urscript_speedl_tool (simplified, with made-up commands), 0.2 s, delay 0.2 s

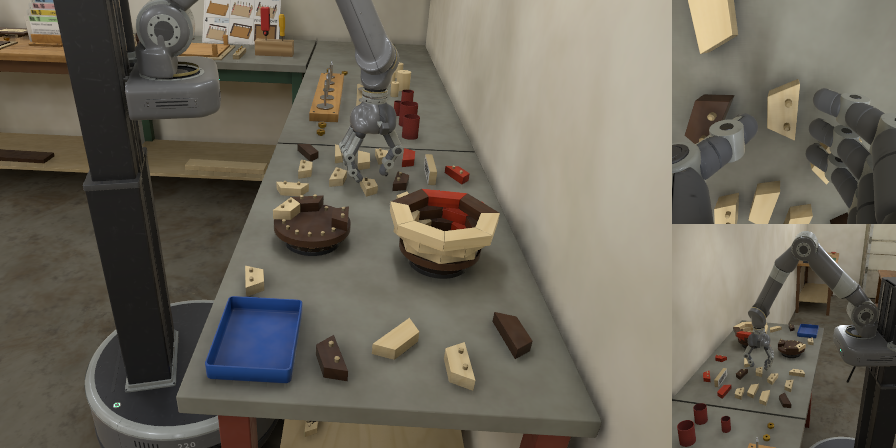R 102 548 1254, 0 100 0, -98 0 -18, 49, tips 0 -38 176, 30 35 178, 0 35 178, -30 35 178. Base. Camera 610, 1 49 87, 100 -3 0

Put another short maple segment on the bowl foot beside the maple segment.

speedl(in_tool([-0.001, -0.001, 0.059, 0.00, 0.00, 0.00]), a=5)
rq_move(195)
set_thumb([0.000, 0.008, 0.000])
set_index([0.000, -0.014, 0.000])
set_middle([0.000, -0.014, 0.000])
set_ring([0.000, -0.010, 0.000])
set_base([0.000, 0.000, 0.00])
